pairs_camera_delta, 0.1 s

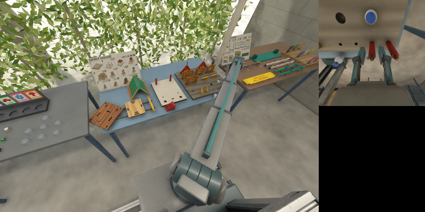R 615 -215 1149, 0 61 79, 93 -28 22, 36. Base. Camera 832, 0 -61 -79

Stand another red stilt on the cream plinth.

position x=+0 y=+2 z=+3 rotation rx=+0.0 ry=+0.3 rz=+0.4 grip=-36
